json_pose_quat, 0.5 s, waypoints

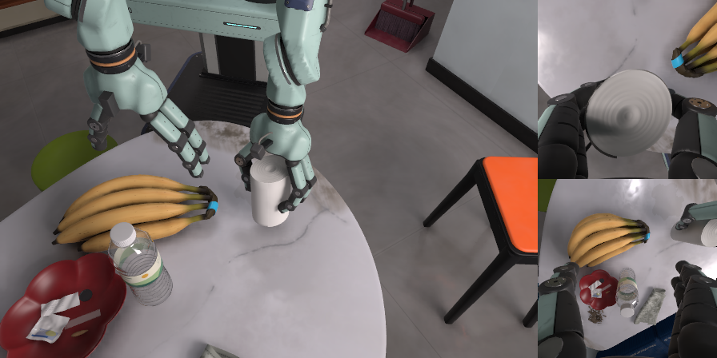R 659 117 729, 0 0 -100, 0 100 0, 152, tips 0 -92 177, 15 90 178, -15 90 178. L 584 310 579, 23 -6 -97, -26 -97 0, 62, tips 0 46 176, 15 -35 178, -15 -41 178. Camera 1045 431 1228, -60 -16 -79, -25 97 -1
{"right": {"position": [0.659, 0.117, 0.729], "rotation": [0.000, 0.000, -1.000, 0.000], "gripper": 0.152, "thumb": [0.000, -0.092, 0.177], "index": [0.015, 0.090, 0.178], "middle": [-0.015, 0.090, 0.178]}, "left": {"position": [0.584, 0.310, 0.579], "rotation": [0.016, 0.984, -0.130, 0.121], "gripper": 0.062, "thumb": [0.000, 0.046, 0.176], "index": [0.015, -0.035, 0.178], "middle": [-0.015, -0.041, 0.178]}}

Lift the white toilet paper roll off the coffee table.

{"right": {"position": [0.659, 0.118, 0.729]}, "left": {"position": [0.643, 0.343, 0.579], "gripper": 0.050, "thumb": [0.000, 0.042, 0.176], "index": [0.015, -0.032, 0.178], "middle": [-0.015, -0.037, 0.178]}}
